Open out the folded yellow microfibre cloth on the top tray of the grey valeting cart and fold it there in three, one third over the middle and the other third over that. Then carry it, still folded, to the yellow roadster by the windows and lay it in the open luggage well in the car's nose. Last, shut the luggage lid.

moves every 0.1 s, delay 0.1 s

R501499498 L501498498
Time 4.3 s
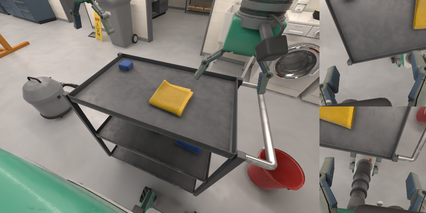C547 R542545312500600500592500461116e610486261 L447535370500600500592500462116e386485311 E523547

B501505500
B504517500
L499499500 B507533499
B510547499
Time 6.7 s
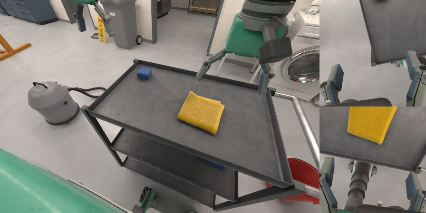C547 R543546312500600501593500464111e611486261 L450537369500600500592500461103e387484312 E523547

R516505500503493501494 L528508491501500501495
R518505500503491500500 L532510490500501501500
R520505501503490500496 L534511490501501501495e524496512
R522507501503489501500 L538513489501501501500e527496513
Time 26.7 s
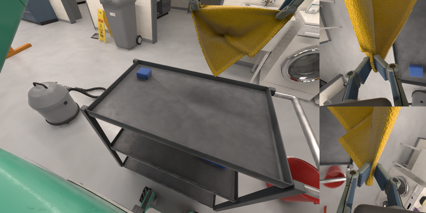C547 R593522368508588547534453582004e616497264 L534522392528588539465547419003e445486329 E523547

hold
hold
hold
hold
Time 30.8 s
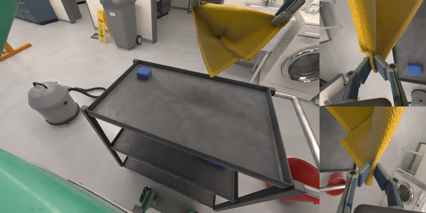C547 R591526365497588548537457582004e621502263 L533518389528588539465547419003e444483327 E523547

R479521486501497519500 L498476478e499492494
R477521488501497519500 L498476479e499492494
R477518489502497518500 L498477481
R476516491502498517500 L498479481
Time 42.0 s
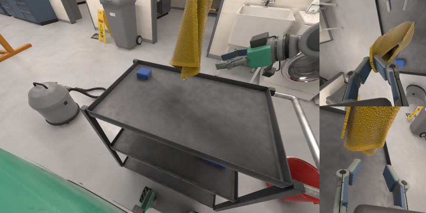C547 R556554355435553554556486582044e638537256 L530491366528588539466547419003e439469316 E523547

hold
R498499499500499501500 L498498498501502500500
L498498499501505500500
R498498499500497501500 L498498499500510499500
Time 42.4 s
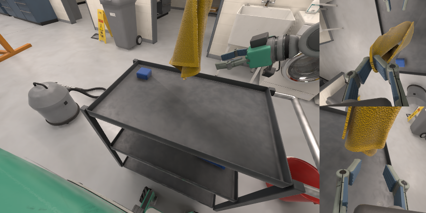C547 R556554355434553553556487582044e637538256 L530491365528588539464547420003e438469316 E523547

R497497499500496502500 L499499500500514499500
R496499499499495502500 L499499500500517500500
R495499498499494503500 L498499500500519500500e497514513
R496498498499493503500 L498498500500521500500
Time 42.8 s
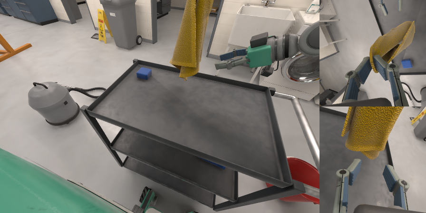C547 R555554355430551549551489585044e637540257 L530491366536588532449547428003e436471318 E523547

R495498498499492503500 L498499500500522500500
R495498499498491503500 L498498500500521500500
R494498498498491504497 L499499499500520500500
R495498498498491504500 L499499499501519500500
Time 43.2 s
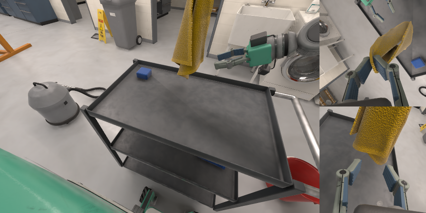C547 R554554355422549539541493591044e634543259 L530491366544588520430547447003e434476323 E523547

R495498498499491504500 L499499499501519500500
R495498498499492504500 L499498499500520500500
R495498498499492504500 L499498499500521500500e514514511
R496498498499493503500 L500499500500522500500
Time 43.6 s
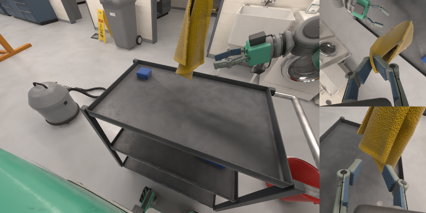C547 R552554354415545528530497595041e631546262 L529491366548588507418547468003e435480326 E523547

R496498498499493503500 L500500500500521500500
R496497498499494502500 L500499499500519500500
R497498498499495502500 L499498498501516500500
R498498498 L499498498501511500500
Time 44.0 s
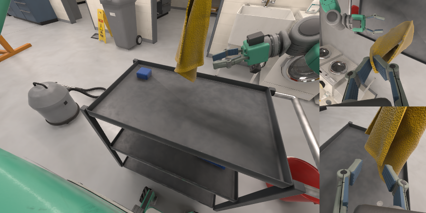C547 R551553354411542519521500598041e627548265 L530491367548588493412547493003e441484328 E523547

R499499498500498501500 L499498499501507500500
L500499499500504500500
L500499498
hold
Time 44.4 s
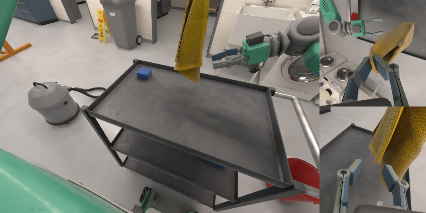C547 R550553354410541517518500598041e626549266 L530491367547588489412547501003e444485329 E523547

hold
hold
hold
hold
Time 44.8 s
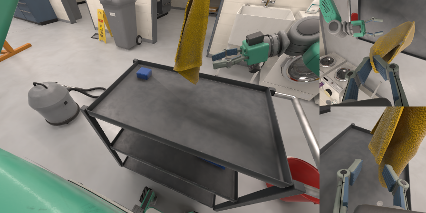C547 R550553354410541517518500598041e626549266 L529491367547588489412547501003e444485329 E523547

hold
hold
hold
hold
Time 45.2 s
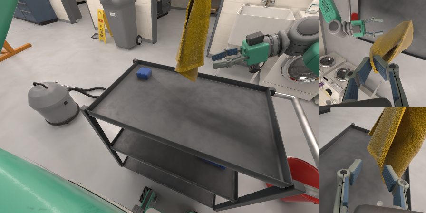C547 R550553354410541517518500598041e626549266 L529491367547588489412547501003e444485329 E523547

hold
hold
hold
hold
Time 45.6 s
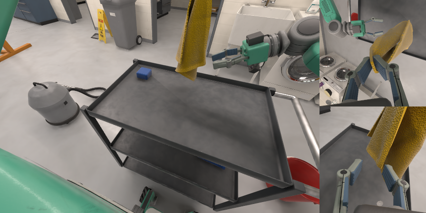C547 R550553354410541517519500598041e626549266 L529491367547588489412547501003e444485329 E523547

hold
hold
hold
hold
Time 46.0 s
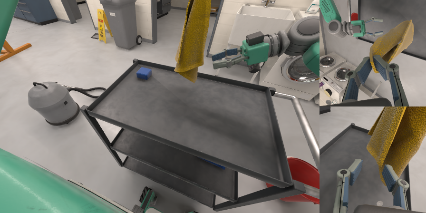C547 R550553354410541517519500598041e626549266 L529491367547588489412547501003e444485329 E523547

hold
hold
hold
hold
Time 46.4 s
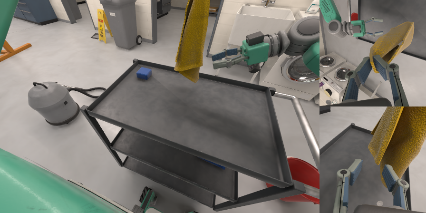C547 R550553354410541517519500598041e626549266 L529491367547588489412547501003e444485329 E523547

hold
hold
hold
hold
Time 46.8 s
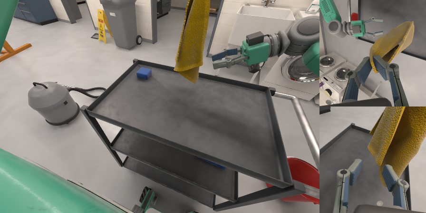C547 R550553354410541517519500598041e626549266 L529491367547588489412547501003e444485329 E523547

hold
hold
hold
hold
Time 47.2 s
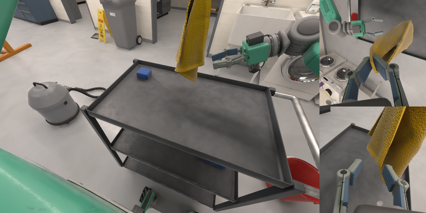C547 R550553354410541517518500598041e626549266 L529491367547588489412547501003e444485329 E523547

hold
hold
R498499503500497500500
R497499507500495500500
R495499510500494500500
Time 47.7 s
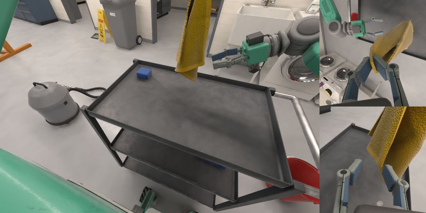C547 R550553354410541516517500598041e625548267 L529491367547588489412547501003e444485329 E523547

R493499510500495500500
R490500507500496500500
R489501503
R488502501
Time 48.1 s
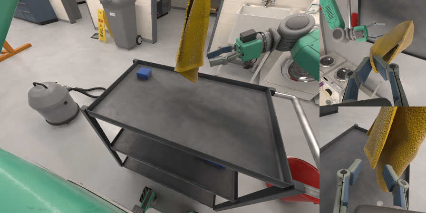C547 R547554359409540509510501600041e618547273 L529491367547588489412547501003e444485328 E523547

R488502500
R490502500
R493502499
R496501499
